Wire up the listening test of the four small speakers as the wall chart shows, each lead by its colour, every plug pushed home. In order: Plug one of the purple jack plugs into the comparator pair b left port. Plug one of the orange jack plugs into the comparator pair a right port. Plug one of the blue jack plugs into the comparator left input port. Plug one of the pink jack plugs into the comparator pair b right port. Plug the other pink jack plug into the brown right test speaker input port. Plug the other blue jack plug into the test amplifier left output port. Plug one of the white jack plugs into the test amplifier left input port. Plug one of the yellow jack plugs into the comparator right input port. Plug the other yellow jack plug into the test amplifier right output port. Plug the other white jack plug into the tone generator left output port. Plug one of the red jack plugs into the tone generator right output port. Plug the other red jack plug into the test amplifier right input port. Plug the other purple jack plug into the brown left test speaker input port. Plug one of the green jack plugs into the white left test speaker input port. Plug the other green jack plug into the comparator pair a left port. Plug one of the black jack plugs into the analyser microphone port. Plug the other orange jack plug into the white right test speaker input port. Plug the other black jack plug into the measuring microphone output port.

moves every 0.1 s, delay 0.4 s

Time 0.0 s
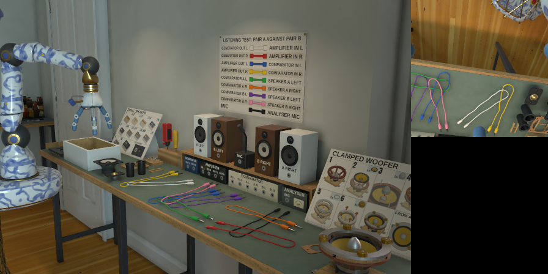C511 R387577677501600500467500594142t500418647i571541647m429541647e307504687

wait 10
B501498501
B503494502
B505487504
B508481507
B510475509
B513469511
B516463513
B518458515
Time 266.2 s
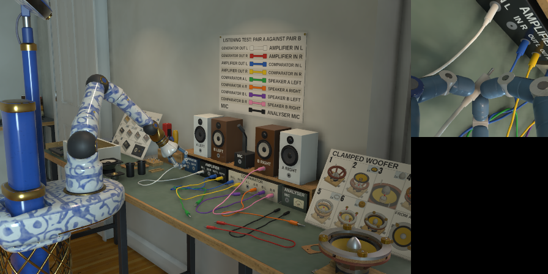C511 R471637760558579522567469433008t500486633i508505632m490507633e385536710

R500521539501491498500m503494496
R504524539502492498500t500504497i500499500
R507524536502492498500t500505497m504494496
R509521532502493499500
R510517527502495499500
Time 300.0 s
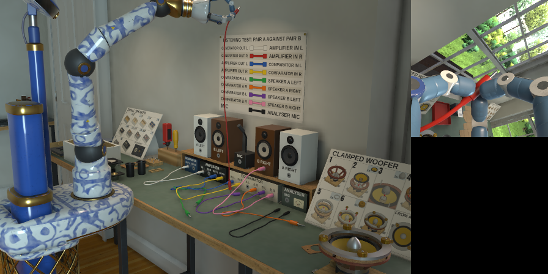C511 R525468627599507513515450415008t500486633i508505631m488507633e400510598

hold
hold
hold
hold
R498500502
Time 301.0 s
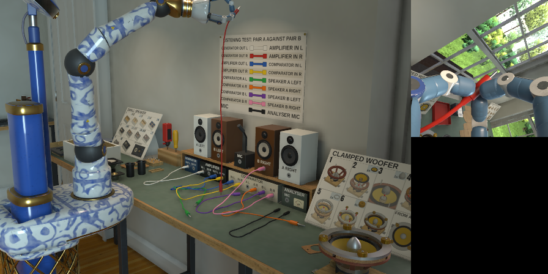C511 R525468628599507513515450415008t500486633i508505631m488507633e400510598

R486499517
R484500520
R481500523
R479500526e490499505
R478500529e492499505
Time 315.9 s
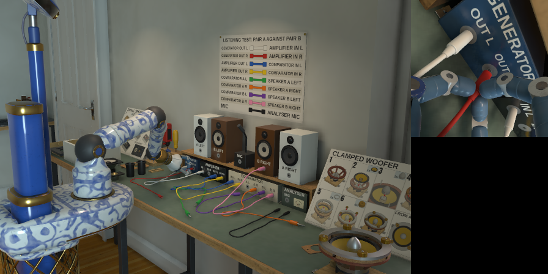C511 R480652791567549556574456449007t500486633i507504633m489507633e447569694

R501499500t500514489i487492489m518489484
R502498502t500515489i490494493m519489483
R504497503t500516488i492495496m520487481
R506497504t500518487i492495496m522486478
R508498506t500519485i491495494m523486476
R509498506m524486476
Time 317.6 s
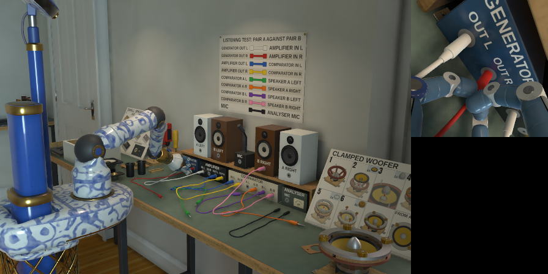C511 R480652792566550556575457450004t500489633i495498621m490507634e447569695

R500497499t500495500i521511511m496502499
R497495498t500495500i511506504m495502500
R496492496500502500500t500494500i505503500m495503500
R495491493500504500500t500497500i500501499
R493489491499506501500t500500501
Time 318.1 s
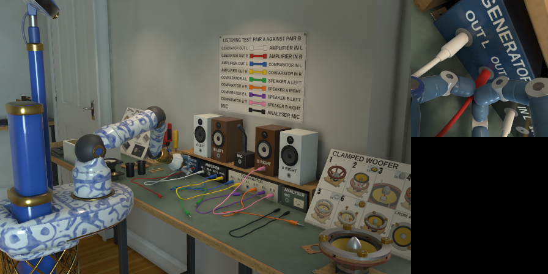C511 R481652792567549556574456449007t500486632i507504629m489507632e447569695

R492487488499509502500t500501500
R491487485499512503500t500501500
R490489483499514503500
R490492480499516504500
R489494477500517504500
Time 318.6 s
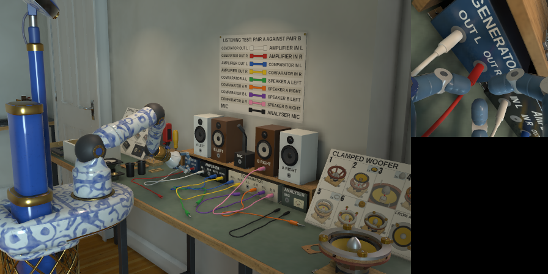C511 R478647789570549552572457445021t500481633i516509632m484509632e446564694

R489496475500518504500e496498502
R489498475500518504500
R489499474500518505500
R488499474501518505500
R489499474501518504500
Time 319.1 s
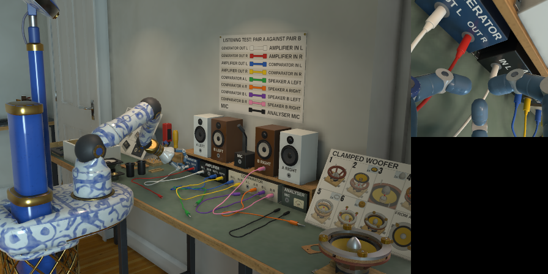C511 R473642778577555533558461429020t500482633i516510632m484509632e442559694

R489499474500518504500
R489499474500518505500
R489499473501519505500
R489500473501518505500
R489500474500518505500e505501497
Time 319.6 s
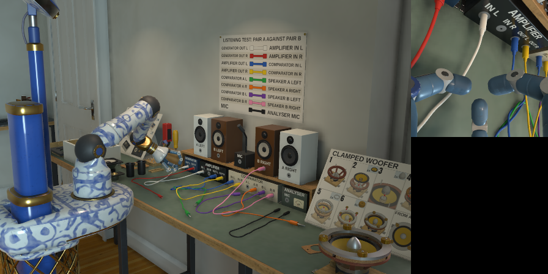C511 R467642763579561509535466413020t500482633i516510632m484509632e441558695

R489499474500518505500e506502497
R489500473501518505500
R490499473501518505500
R490499473500518505500
R489500473500518505500
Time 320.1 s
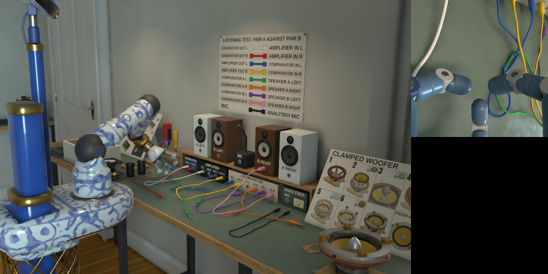C511 R461642748572568485508470405020t500482633i516510632m484509632e442556693

R490500474501518504500
R490499474501518504500
R490499474501518505500
R491500475501518505500e513498486
R493501476502517504500e513499486
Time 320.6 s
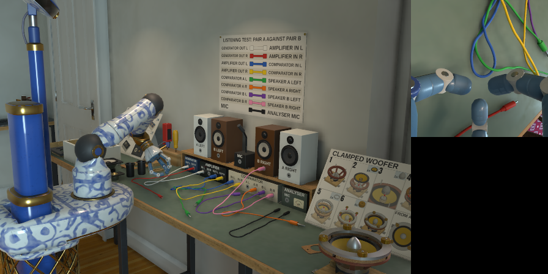C511 R455642733557574465480472406020t500482633i516510632m484509632e446554689

R495502480502514503500
R496502483501512503500
R497503486501509502500
R499503489501507501500
R500503493
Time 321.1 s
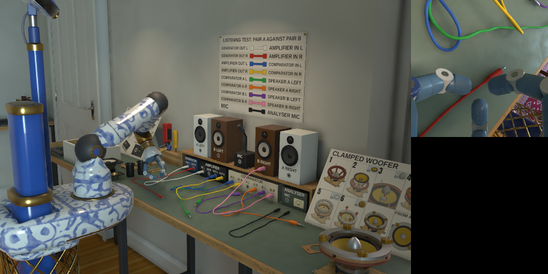C511 R449642719538579453454472416020t500482633i516510632m484509632e452552683

R500504496500502501500
hold
hold
hold
R501501497
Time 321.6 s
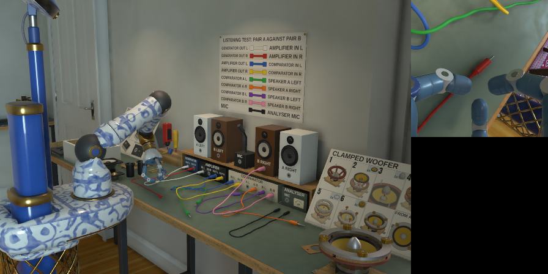C511 R448643712529581450443473423020t500482633i516510632m484509632e455551678

R502503494
R503505490500499500500
R504507487
R505509485500499501500
R505511485
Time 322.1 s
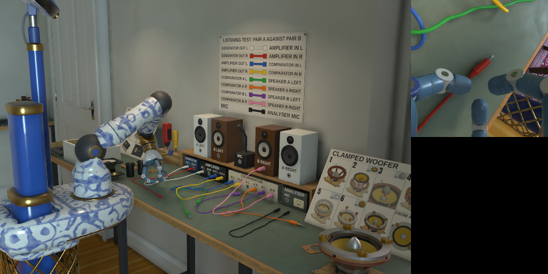C511 R448645711528582449442472423020t500482633i516510632m484509632e455551678

R503511488499500501500
R503509492e506506497
R502506496e505505498
R501504498
R500502499
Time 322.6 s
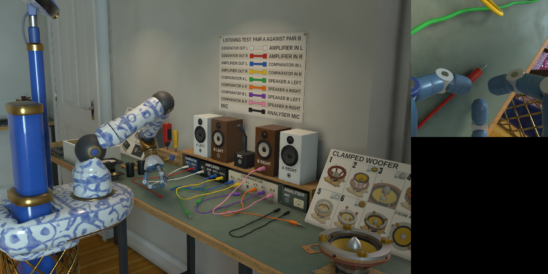C511 R450650704528582449443472423020t500482633i516510632m484509632e458551674

hold
hold
R500502500
R500505500
R500508500
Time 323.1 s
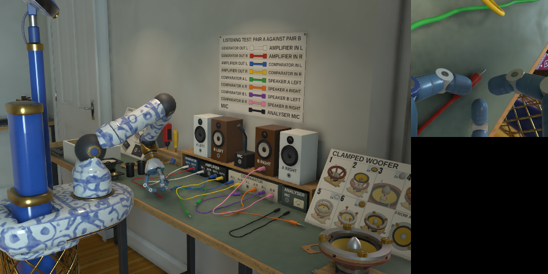C511 R451652702528581449443471423020t500482633i516510632m484509632e460553673

R499509500501501500500
R499508500
R500507500
R500506500
R500504500
hold
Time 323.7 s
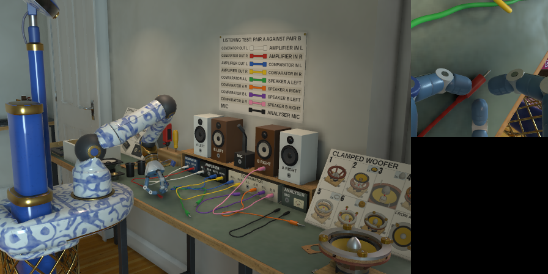C511 R451655702527582449443471423020t500482633i516510632m484509632e460555674

hold
hold
hold
R500501500
hold
hold
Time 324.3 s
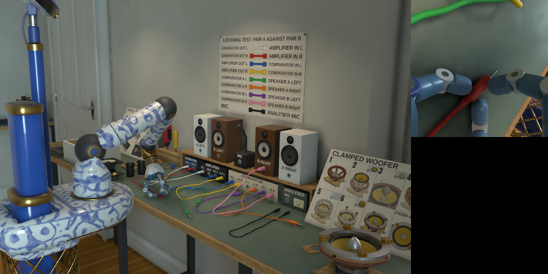C511 R451658702527582449442472423020t500482632i516510632m484510632e460557675

Rt500504500i496497500m504498500
hold
Rt500504500m504497500
Rt500504500i496497500m504497500
R500500499t500504500i496498500
Rt500499500i496498500m499500500
Rt500501499i499500499m501498499
Rt500503497i497498497m504497496
Rt500504497i497498497m506496496
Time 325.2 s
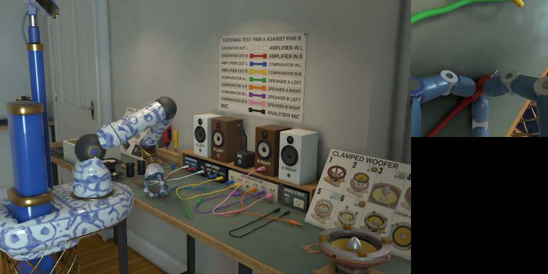C511 R451658702527582449443472423011t500487633i511506633m488508633e460557675

Rt500504498i498499499m505497497
Rt500503499i500500501m503497498
Rt500503498m503496498
hold
hold
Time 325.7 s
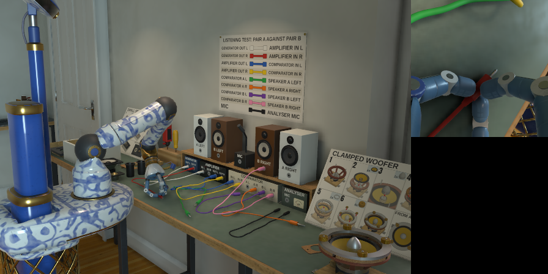C511 R451658702527582449443471423009t500487633i508505631m489508632e460557675

R500497500
R500494501
R500490503500498500500
R500488506499496500500
R500485509499493499500
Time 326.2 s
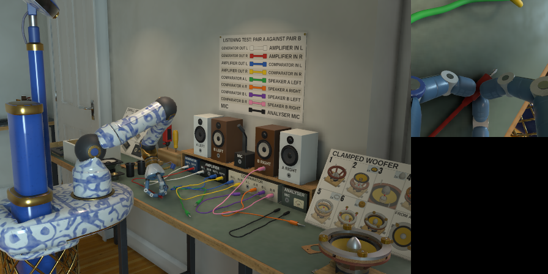C511 R451658702527582449443471423008t500487633i508505631m489508633e460557675

R501482513499490499500
R501480518499487499500i501501501m503495497e493493504
R501480521499485499500
R501480524499483499500
R501481525499482499500
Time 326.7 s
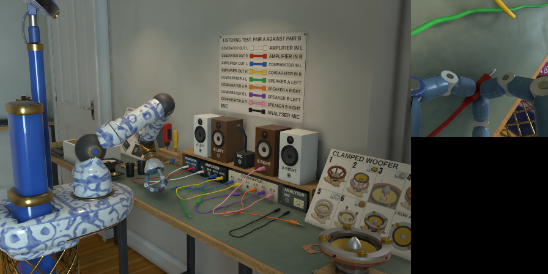C511 R451652705532581451449471419009t500487633i509505632m489508633e458553675

R502482525499482499500t500504497
R502483525499481499500
R505486524499481498500
R508491523500481498500
R512495522500481499500e500500499
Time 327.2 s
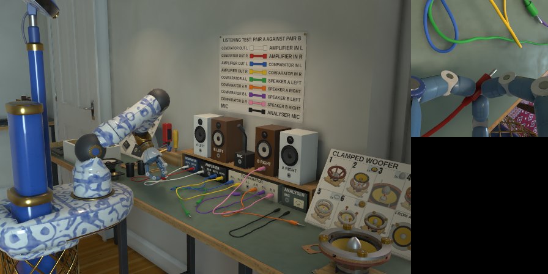C511 R452641718546580461475470408009t500487633i509506632m489508633e453549679

R515499521500481499500i500499500e503502497
R518504520501481499500m504494496e505502496
R521508519501481498500i499498499e507503495
R524511517501481498500
R524512517501481499500
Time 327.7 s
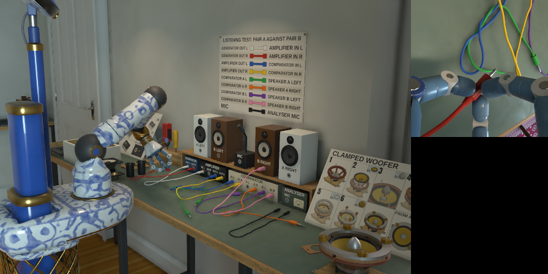C511 R457635731559578479508468405009t500487633i509506632m489508633e450547680

R524512517501481499500i499500500
R525512517501481498500
R525512518501481499500
R525512518501481499500
R525512517501481499500e515510488
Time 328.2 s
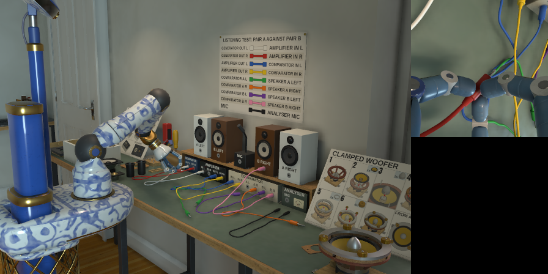C511 R469640742564577501539468414009t500487633i509504632m488507633e454549678

R525513517501481499500
R526512517502482499500
R524512517502484499500
R522510516501487499500
R520509514501489500500
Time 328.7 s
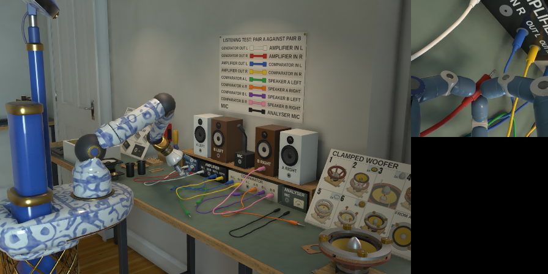C511 R483647753562575523566466432009t500487633i509505632m488507633e459553674

R517506512501492500500
R513505509501495500500
R509503506
R506502504i501500500m504496496
Rt500503498m503496497
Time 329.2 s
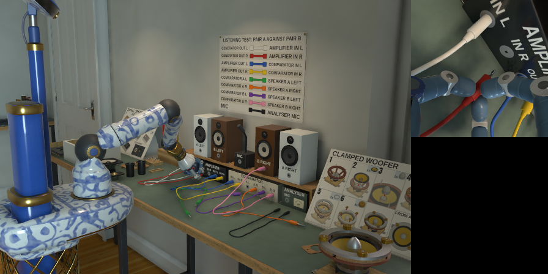C511 R495652762556573539580466450009t500487633i509505632m488507633e464559671

hold
hold
Ri500500501m504496497
R501499500
R502499501500499501500
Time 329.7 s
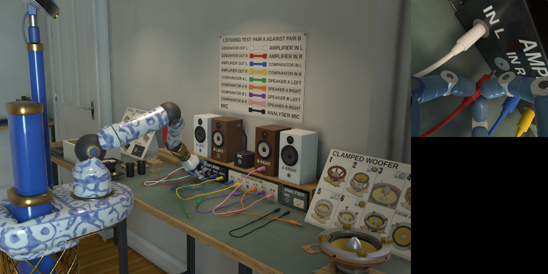C511 R498653765554573541581466453009t500487633i509505632m488507633e465562672

R503498502
R503498502499499501500
R502498502
R503499502e502504499
R504499503
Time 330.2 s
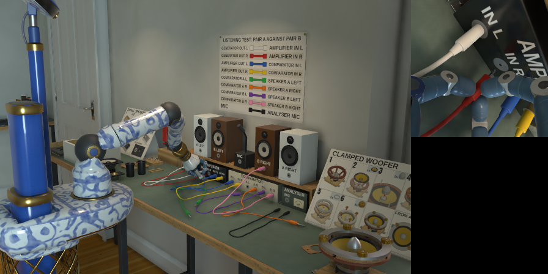C511 R499653765554574541582466453009t500487633i510505632m488507633e465562672

R504500503
R502500502
R502500501
hold
R500500500t500504498
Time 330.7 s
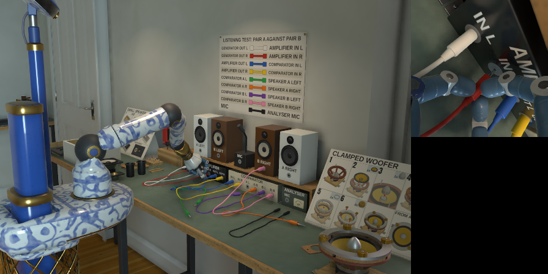C511 R500653767553574541582467454009t500487633i510505632m488507633e465563672

Rm505496496
hold
Rm504496496
hold
hold
R500499499503499496500m504496497
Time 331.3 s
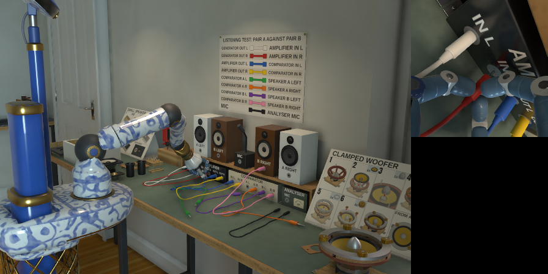C511 R501653767553574541582467454009t500486633i510505632m488507633e465563672

R500499499506498493500t500505496i497498498m506494495
R500499499507498492500t500507495i495497496m508493493
R500500500506498493500t500505497i496498497m506495496
Ri497499498m507496496
Rt500506497i497499498m508495495
R502499502t500507496i496498497m509494494
